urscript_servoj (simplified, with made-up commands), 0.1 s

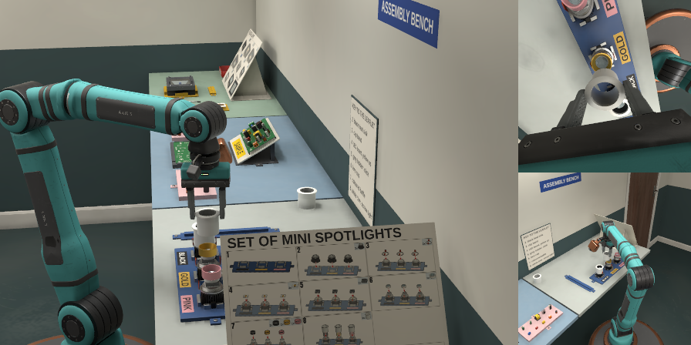R joints 41 -20 112 1 88 -118, 357 -253 167, 1 1 -100, -97 23 -1, 59. Base. Camera 118 -1952 858, 20 92 -33, 98 -21 -1
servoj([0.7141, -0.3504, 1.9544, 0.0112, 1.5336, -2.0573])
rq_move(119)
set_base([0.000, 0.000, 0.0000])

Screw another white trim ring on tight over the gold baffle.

servoj([0.7642, -0.3275, 1.9633, -0.0010, 1.5068, -2.1768])
rq_move(136)
